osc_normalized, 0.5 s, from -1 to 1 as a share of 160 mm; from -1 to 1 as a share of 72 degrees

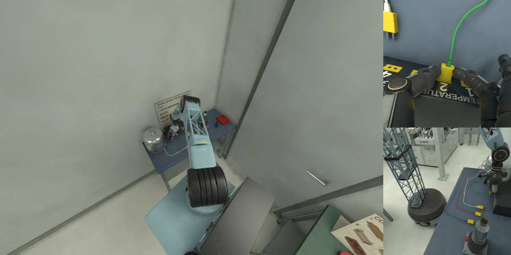R 751 -395 57, 6 -1 -100, 1 100 -1, 19, tips 0 -23 175, 30 99 175, 0 20 176, -30 99 175. Camera -6 146 1217, 45 -48 -75, -72 -69 0

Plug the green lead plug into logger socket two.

[-0.008, -0.007, 0.000, 0.000, 0.000, -0.001, 0.66, 0.000, -0.157, 0.058, 0.000, 0.000, 0.000, 0.000, 0.223, 0.098, 0.000, 0.000, 0.000]
